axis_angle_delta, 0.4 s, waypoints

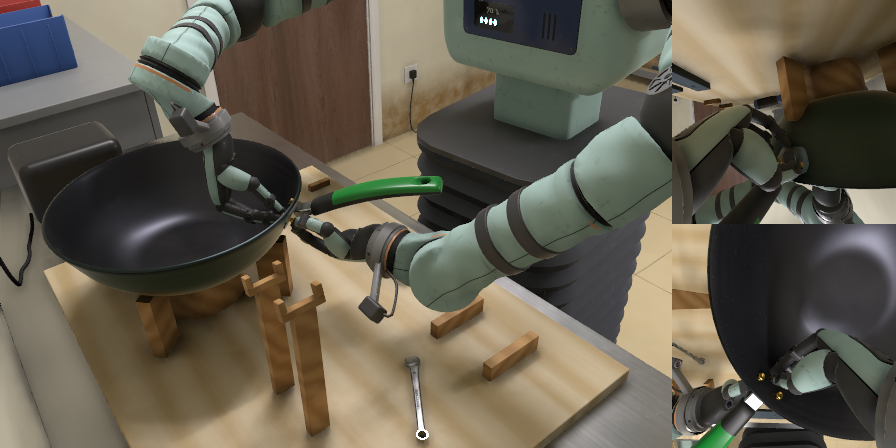R 497 -48 1006, -51 72 -47, 30 -36 -88, 0, tips 11 38 103, 18 44 105, 4 44 105. L 484 -35 994, 49 -73 48, 35 67 66, 0, tips 16 -29 91, 17 -46 92, 6 -36 56. Base. Camera 831 484 1397, -52 -65 -56, -75 66 -7

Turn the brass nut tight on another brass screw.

right position: -0.1 0.2 -0.1; thumb: 0.2 0.3 -0.1; index: -0.1 -0.3 -0.1; middle: 0.0 -0.1 -0.1
left position: 0.1 0.1 0.2; rotation: -0.65 -0.43 -0.62 0.1; gripper: 0.0; thumb: 0.0 0.0 0.0; index: 0.0 0.0 0.0; middle: 0.0 0.0 0.0
base: 0.0 0.0 0.0
